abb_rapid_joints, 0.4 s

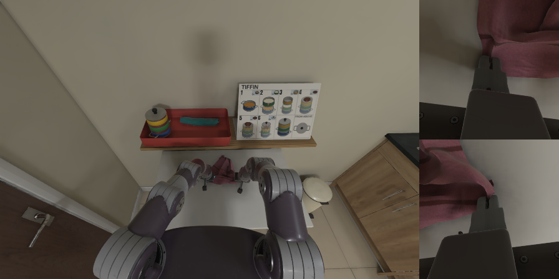R joints 2 74 46 40 6 2 -1, 523 -203 41, 30 -1 -96, -11 -99 -3, 2. L joints -21 102 3 45 -1 16 3, 539 8 16, 21 -7 -98, -32 -95 0, 2. Torso joints 892. Base. Head 0 48. Camera 23 -1 1016, 67 0 -74, 0 -100 0
T_ROB_R: MoveAbsJ [1.9,73.9,46.5,40.1,5.8,2.2,-0.9], vmax, fine, tool0;
T_ROB_R: g_MoveTo 2.0;
T_ROB_L: MoveAbsJ [-20.8,102.5,3.0,45.3,-1.2,16.2,3.4], vmax, fine, tool0;
T_ROB_L: g_MoveTo 2.0;
Set_torso [891.7];
Set_base [0.0,0.0,0.0];
Set_head [-0.1,48.0];

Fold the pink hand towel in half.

T_ROB_R: MoveAbsJ [1.7,71.8,47.0,42.1,5.0,3.7,-4.0], vmax, fine, tool0;
T_ROB_R: g_MoveTo 0.0;
T_ROB_L: MoveAbsJ [-20.3,94.0,7.7,54.8,0.0,10.3,13.2], vmax, fine, tool0;
T_ROB_L: g_MoveTo 0.0;
